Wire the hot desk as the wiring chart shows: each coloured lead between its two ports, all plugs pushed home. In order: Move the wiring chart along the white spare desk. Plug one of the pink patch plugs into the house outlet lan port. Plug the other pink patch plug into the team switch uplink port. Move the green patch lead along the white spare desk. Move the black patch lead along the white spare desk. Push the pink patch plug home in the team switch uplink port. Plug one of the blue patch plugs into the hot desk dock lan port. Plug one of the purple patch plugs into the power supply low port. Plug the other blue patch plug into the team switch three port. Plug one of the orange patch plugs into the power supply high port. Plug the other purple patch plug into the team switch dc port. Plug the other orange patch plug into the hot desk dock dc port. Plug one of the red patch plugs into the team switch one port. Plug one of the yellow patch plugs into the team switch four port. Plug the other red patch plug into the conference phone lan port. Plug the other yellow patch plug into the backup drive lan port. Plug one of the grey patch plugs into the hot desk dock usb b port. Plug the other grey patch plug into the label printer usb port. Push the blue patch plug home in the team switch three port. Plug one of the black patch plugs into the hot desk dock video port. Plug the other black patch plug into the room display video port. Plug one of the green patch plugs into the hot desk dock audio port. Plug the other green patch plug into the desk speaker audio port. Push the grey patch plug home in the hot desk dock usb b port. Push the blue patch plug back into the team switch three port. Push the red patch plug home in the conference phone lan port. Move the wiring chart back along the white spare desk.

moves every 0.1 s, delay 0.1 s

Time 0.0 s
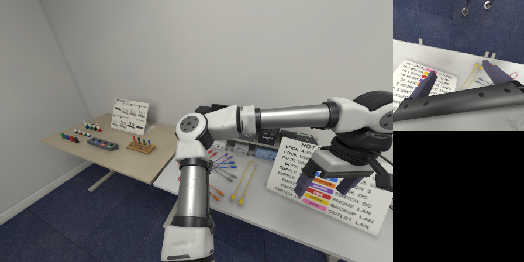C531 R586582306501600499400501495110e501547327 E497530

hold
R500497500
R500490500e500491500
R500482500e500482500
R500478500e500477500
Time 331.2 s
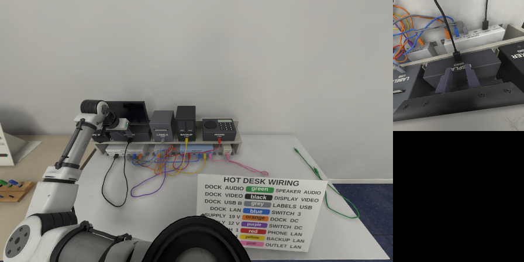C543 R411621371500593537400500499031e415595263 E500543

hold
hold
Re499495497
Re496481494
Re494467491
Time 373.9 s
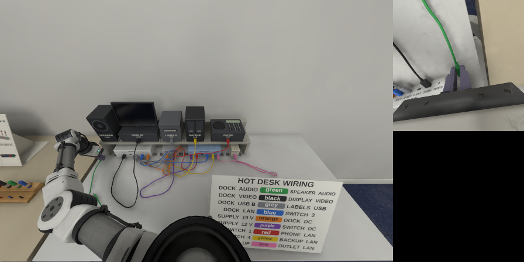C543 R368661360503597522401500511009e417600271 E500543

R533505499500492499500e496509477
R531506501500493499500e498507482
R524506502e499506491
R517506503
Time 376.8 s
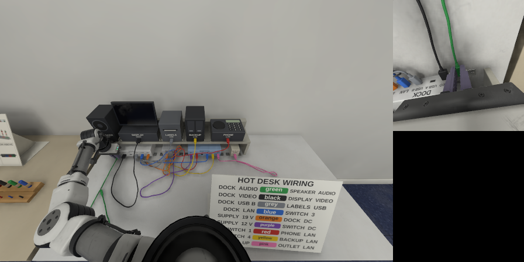C543 R384664366502598520400502500009e418602271 E500543

hold
R500500506
R501500503
R501500501
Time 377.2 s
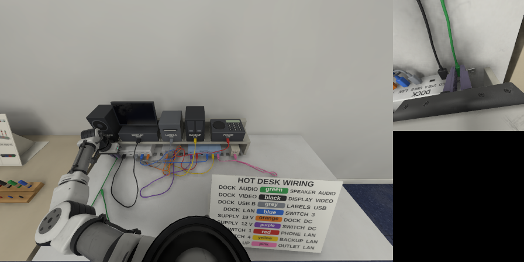C543 R384664366501598520400502500009e418602271 E500543

R501500499
hold
hold
R501500502502500500500
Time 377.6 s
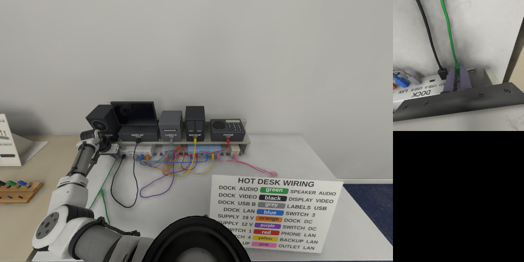C543 R384664365501598522400501499009e418603269 E500543

R501500505503500500500
R500500507503500500500
R500500508503500500500
R500500508504500501500
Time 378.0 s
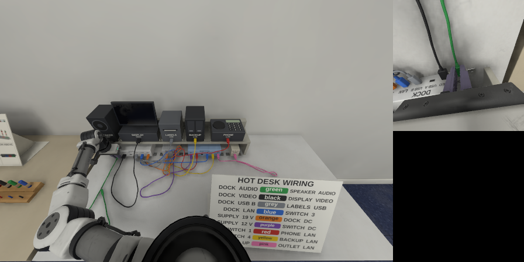C543 R384664366501597523400501499009e418604269 E500543

hold
R500500508502500501500
R500500508500500500500
R500499508499500500500
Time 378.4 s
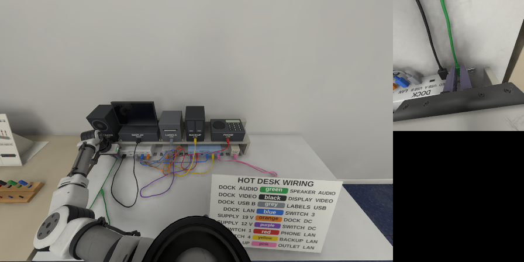C543 R384664366501597522400501499009e418604269 E500543

R500499508498500501500
R500500508498500501500
R500500508499500501500
R500500508500500501500e501495506
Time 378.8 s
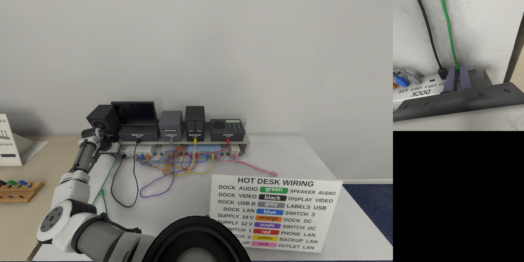C543 R384663366501598519400501499009e418602272 E500543

R500500508501500501500e500495504
R501500505502500501500
R501500503503500501500
R501500503504500500500
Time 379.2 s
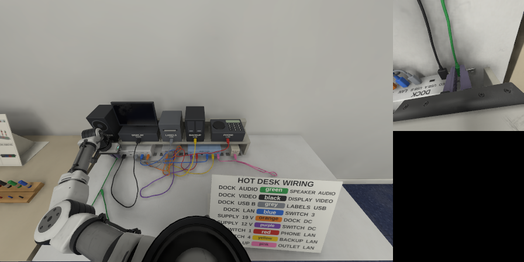C543 R384664366500598519400501499009e418602271 E500543

R501500503
hold
hold
R501500500
R501500498
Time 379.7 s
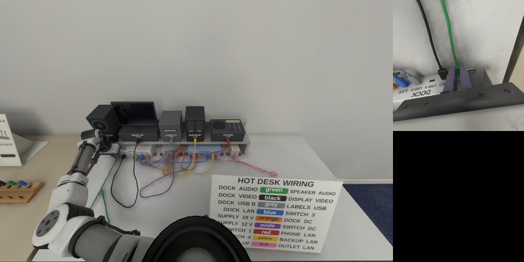C543 R384664366501598521400501499009e418602269 E500543

hold
hold
R500500499500500500512
R500500500
hold
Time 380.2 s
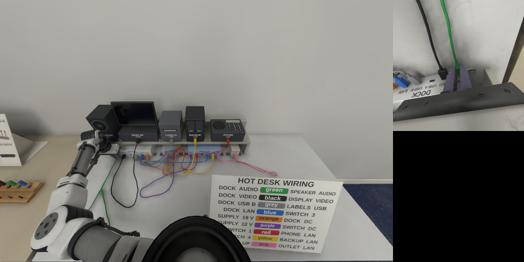C543 R384664366500597522400500499009e418603268 E500543

hold
hold
hold
hold
Re498492499
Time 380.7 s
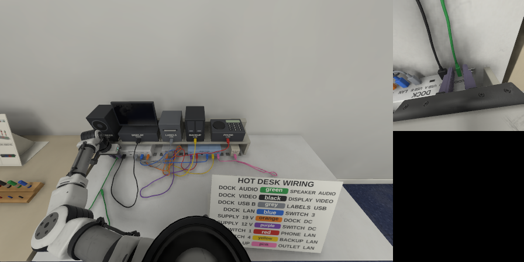C543 R384664366500597522400500499021e418603268 E500543

Re495479498
R500499500e493469500
Re494465503
R500499501e497466504
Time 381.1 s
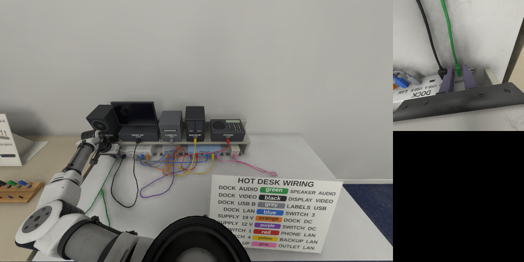C543 R384664366500597522400500499021e416595268 E500543

Re499468506
Re500467508
hold
Re505461515
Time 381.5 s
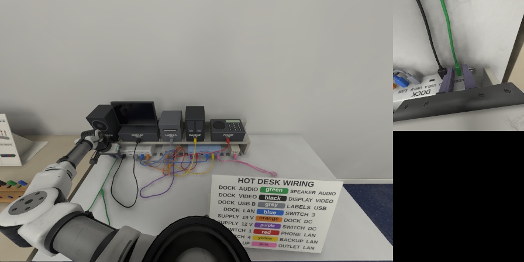C543 R384664366500597522400500499021e415584270 E500543

Re508449521
R497496500e510459518
R501500500500500500500e509475515
Re508481513
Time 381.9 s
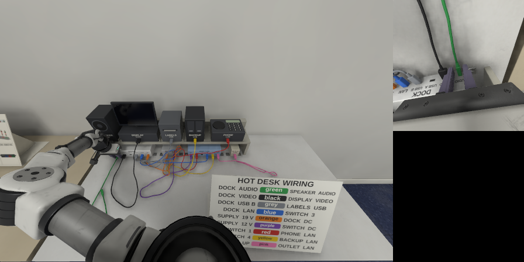C543 R384664366500597522400500499021e418567278 E500543

hold
R500500500
hold
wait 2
R500489497
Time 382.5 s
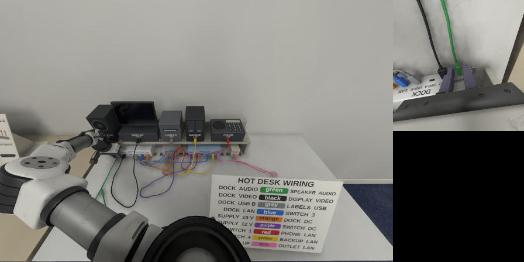C543 R384664366500598522400500499021e419564280 E500543

R500477493500499500500e497487486
R499462489501497500500e494483475
R501454486501495499500e493483467
R500449481502492500500e494480461
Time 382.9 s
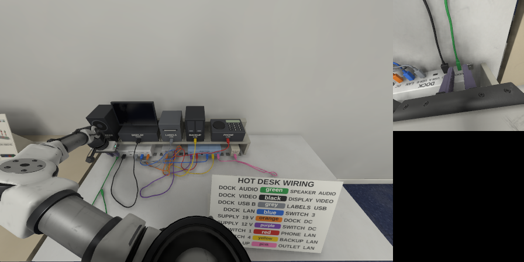C543 R384652362499597523400500496021e417558271 E500543

R500451476502489500500e496480458
R500454471503487500500e497482456
R500459467503485500500e498488452
R500473459503485500500e498498446
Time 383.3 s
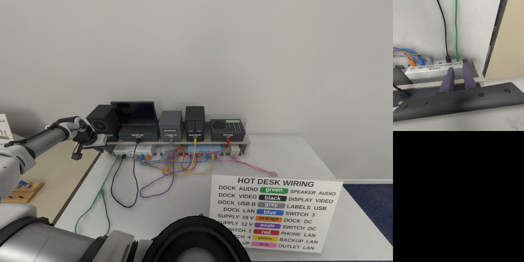C543 R384634353495597526402500482021e416551257 E500543

R499490454503485500500e500502445
R499513456503485500500e500511452
R500532462503485500500e499519462
R500544469503485501500
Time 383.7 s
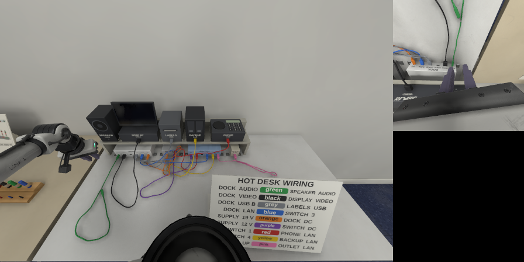C543 R384629336488595528408500460021e417552235 E500543

R500546473503486501500
R501543478502489501500
R500538483501491501500e499512493
R500529488501494501500e499509497
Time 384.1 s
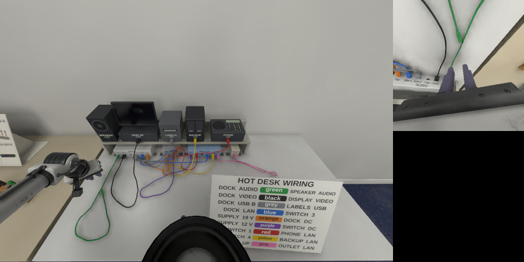C543 R384647324480594529418500443021e416559225 E500543

R500521492501496501500
R500511496500498500500
hold
hold
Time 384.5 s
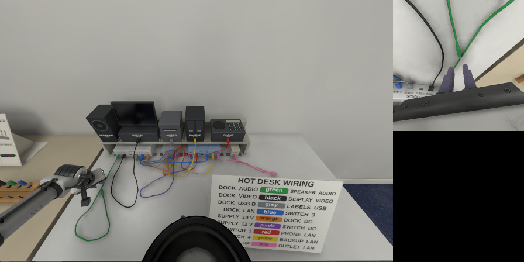C543 R384656320477593528422500438021e416562224 E500543

hold
R503506493500501500497
R505513486500502500500
R505520485500502500500
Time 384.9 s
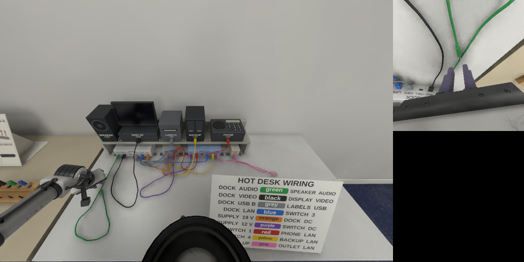C543 R385657319478593528422500438021e416563223 E500543

R503523490
R502520495500501500500e499508499
R501515498
R500507500
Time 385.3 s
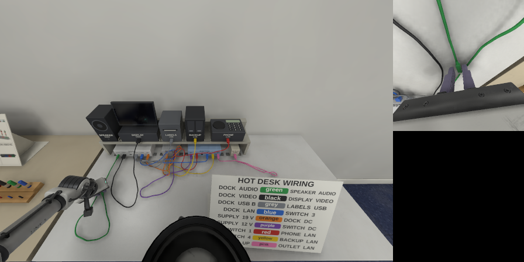C543 R386666315478593529420500440018e416567221 E500543

hold
hold
R500502500500500500482
hold
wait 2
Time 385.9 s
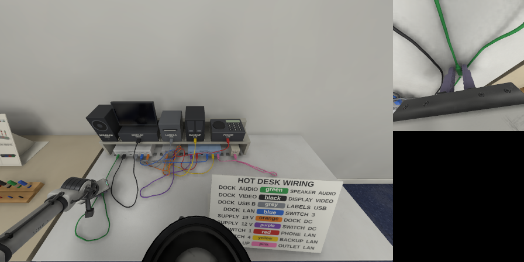C543 R386667315478593529420500440018e416568221 E500543

hold
hold
hold
hold
R499490502500501500500
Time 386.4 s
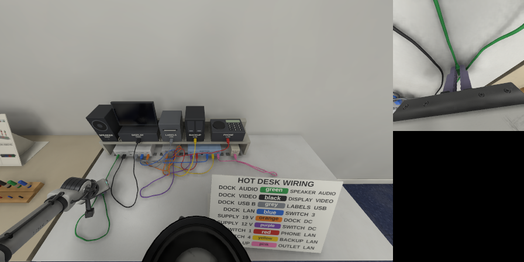C543 R386667315478593529420500440009e416568221 E500543

R499476506500502500500
R498460512500506500500
R498452518500510500500e503476505
R497449523500513500500e502478509
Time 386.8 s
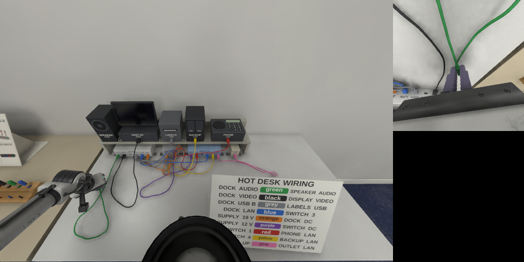C543 R386655318480593531416500445009e417563220 E500543

R497450527500515500500e500486512
R497451529500516500500e499491514
R497453532500516500500e497495518
R495462539500516500500e494501528
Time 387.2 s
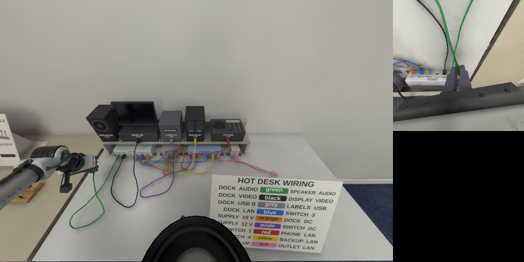C543 R384634330487593534406500465009e417556225 E500543

R494474546500517500500e492507539
R494489552500517500500e492513548
R494499553501515500500e493518552
R495511546501511500500
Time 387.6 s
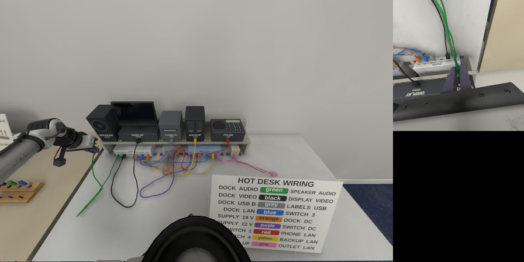C543 R382625349497593536401501489009e414559240 E500543

R496518535500508501500
R497519522500504501500
R498515512500502501500
R499509505
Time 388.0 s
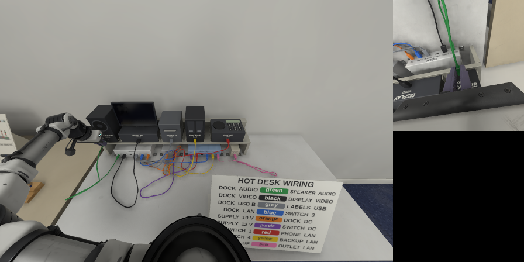C543 R381632363501593536400501499009e413567257 E500543

hold
hold
hold
R500500503
R500500505
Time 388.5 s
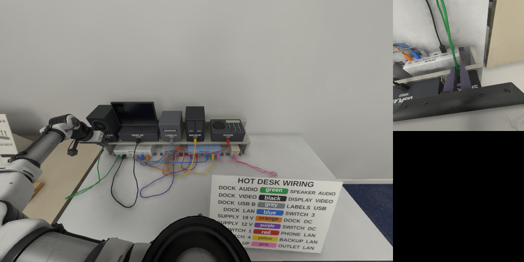C543 R380634363501593536400501500009e413569258 E500543

R501500506
R500500506
R500500505
R500500505
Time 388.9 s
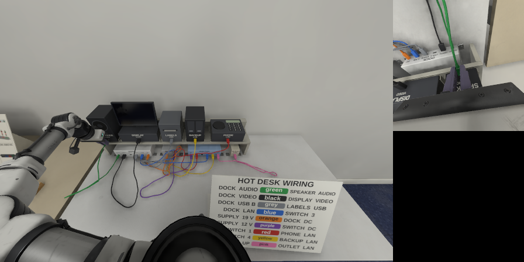C543 R380634366501593536400501500009e413569261 E500543

R500499504501500500500
hold
hold
R500500504
R500500506
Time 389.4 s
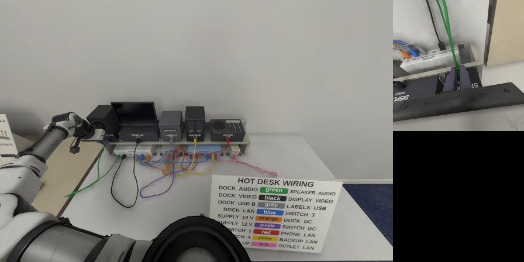C543 R380634367501593536400501500009e413570262 E500543

R500500508e502496507
R500500510e502498510
R500500510
R500500510
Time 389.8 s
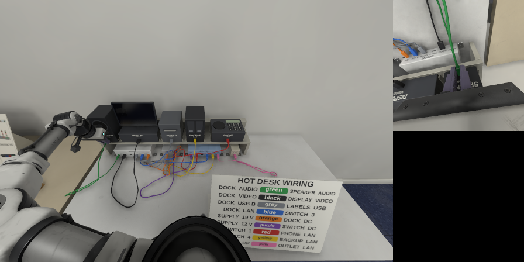C543 R380634368501593535400501500009e414569265 E500543

hold
hold
R500500504
R501500501
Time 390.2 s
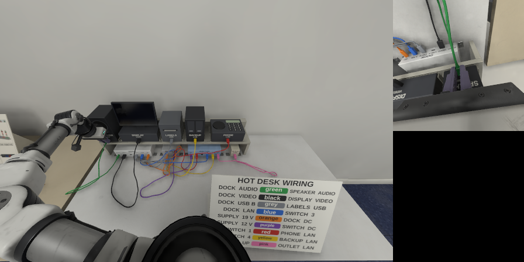C543 R380634369501594535400501500009e414569266 E500543

R501500499
R501500497
hold
hold
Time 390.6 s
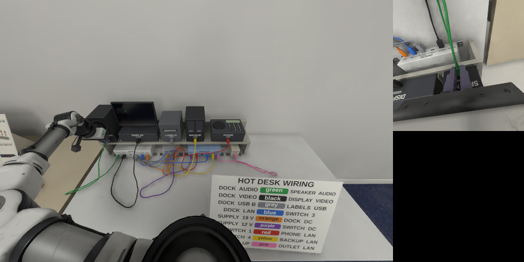C543 R380634369500593537400501499009e414569263 E500543

R501500499500500500512
R500500500
hold
hold
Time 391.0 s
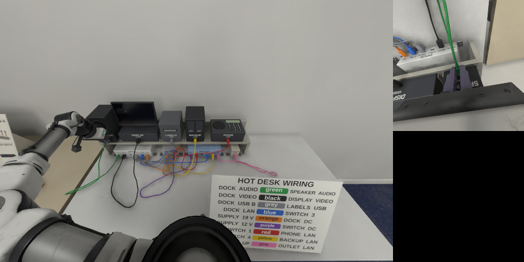C543 R380634369500593537400500499009e414569263 E500543

hold
hold
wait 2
R503490495
R507480490502500500500
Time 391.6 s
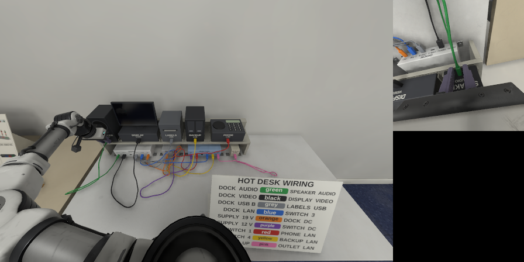C543 R380634369500593537400501499021e414570263 E500543

R516480482505500500500e497486467
R526488476507500500506e498486454
R533500476509500499500e499493451
R536509481510500499500
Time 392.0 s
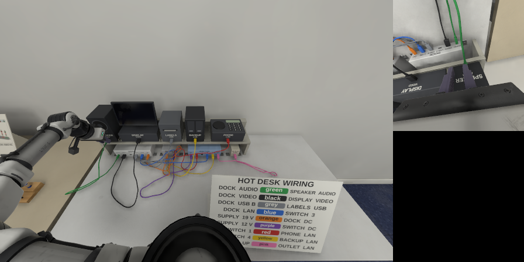C543 R387627362500590543400500499021e413564251 E500543

R536519487510501499500
R533526493510501499500
R523534499508500500500e499518487
R514540503506500500500e498521500
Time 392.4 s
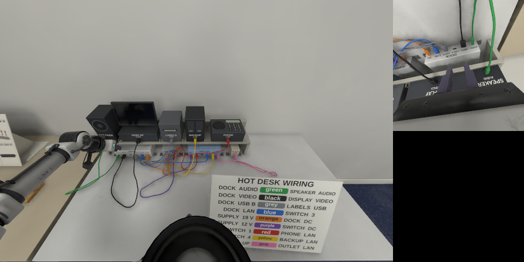C543 R401634356500583555400501499027e413567235 E500543

R509541507e498521506
R508539509502500500500e497522511
R507529509501500500500e498517512
R506519507e499508508
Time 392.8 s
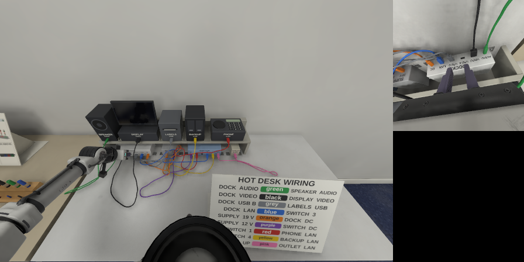C543 R406650359500580560400501499027e412576237 E500543

R503511503
R501503501
hold
hold
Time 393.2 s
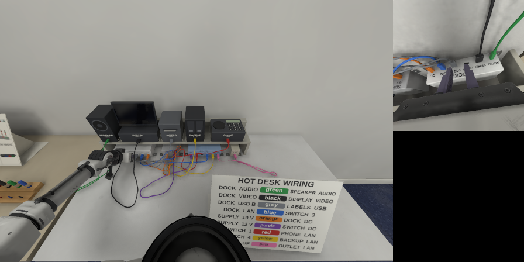C543 R408656361500580561400501499027e412579239 E500543

R505505504
R509510508
R510514510
R507515509
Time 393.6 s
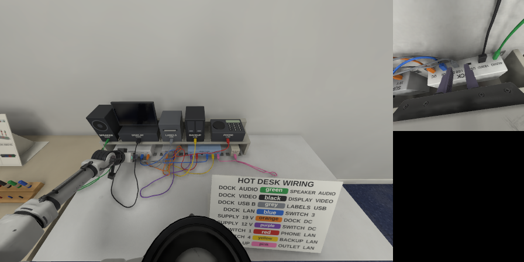C543 R410657362500580561400501499027e412580241 E500543

R504514507
R502510504
R501505502
hold
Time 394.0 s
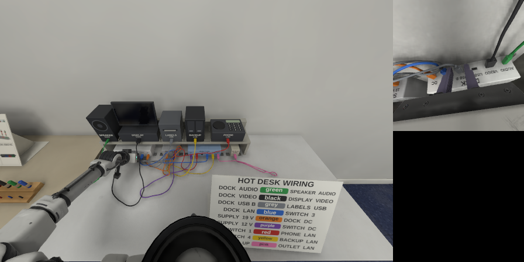C543 R412663365500580561400501499027e412584245 E500543

hold
R500500500500500500473
hold
hold
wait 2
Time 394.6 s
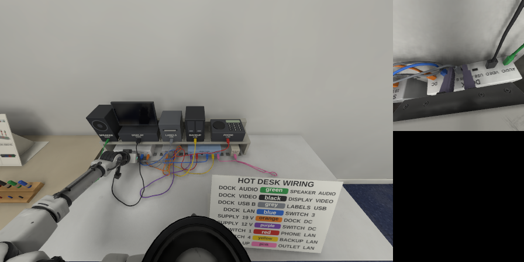C543 R412663365500580560400501499016e412584245 E500543

hold
hold
hold
R500500501
hold
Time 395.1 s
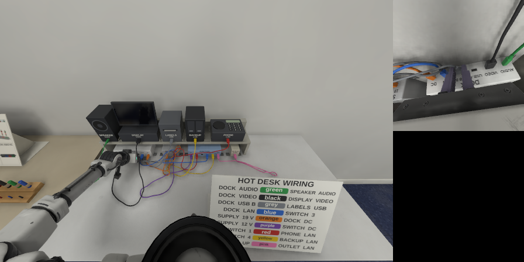C543 R411663365500580560400501498015e412584245 E500543

hold
R500500501
hold
R500500502
R500500503
R500500505
R500500506
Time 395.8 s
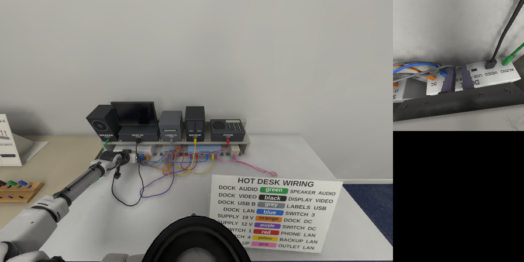C543 R411663365500580560400501499015e412584245 E500543

R500500507
R500500508
hold
hold
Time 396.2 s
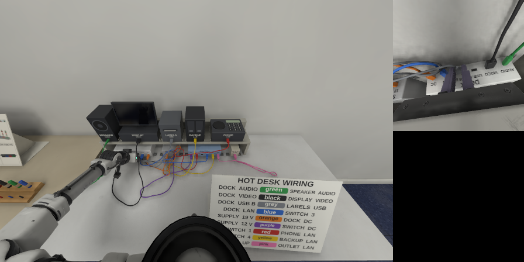C543 R411663366500580559400501499015e412584246 E500543

R500500505
R500500503
R500500501e500499498
R500500499e500499498
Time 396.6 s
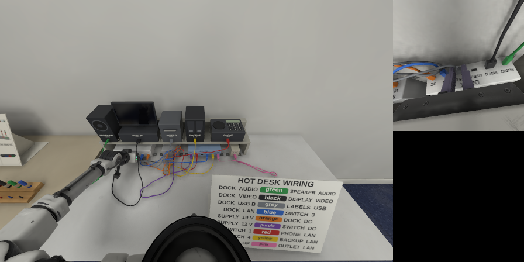C543 R411663365500580560400501499015e412584245 E500543

Re500500499
hold
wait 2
R501500502
R500500504
